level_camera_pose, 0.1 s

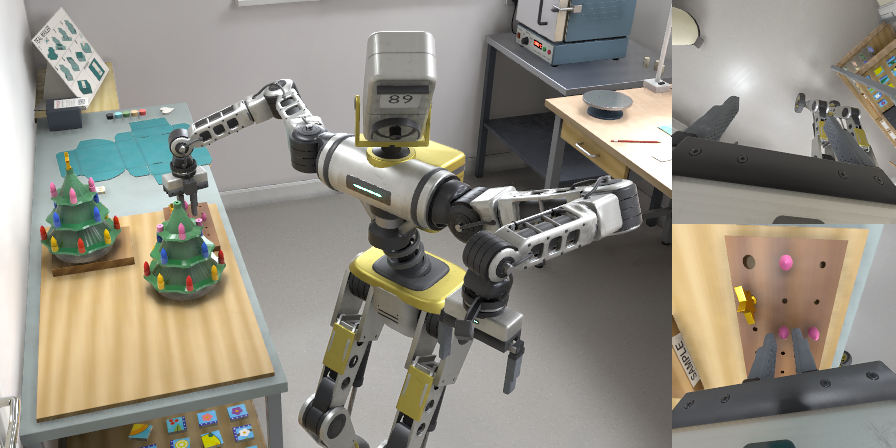R -399 1083 1874, 0 100 0, 86 0 52, 21. L 223 837 962, 0 100 0, -74 0 67, 110. Base. Camera 1942, 0 51 86, 100 0 0
R400771719500600500586500552021 L556709491500600500426500567110 B500500500

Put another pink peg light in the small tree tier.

R400774718500600500586500552021
